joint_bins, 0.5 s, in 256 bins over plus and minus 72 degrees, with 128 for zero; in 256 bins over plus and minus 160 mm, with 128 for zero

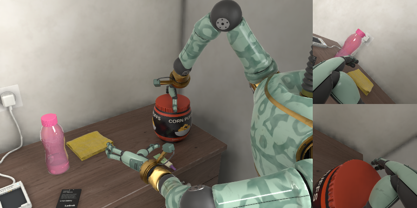R joints 149 -9 -29 127 -44 -17 107, 318 -360 135, 0 0 -100, 9 -100 0, 81, tips 13 -32 88, 23 114 87, 4 117 93. L joints 76 4 61 80 -49 41 46, 440 -160 107, 3 -100 -6, -100 -3 0, 81, tips 13 31 89, 18 -110 90, 4 -110 91. Torso joints 472. Camera 363 538 599, 1 -89 -46, -100 -1 0

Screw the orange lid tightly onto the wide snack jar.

154 136 135 125 127 103 115 255 128 128 128 127 127 130 128 128 130 128 129 128 130 128 129 127 255 128 128 128 128 128 128 128 128 128 128
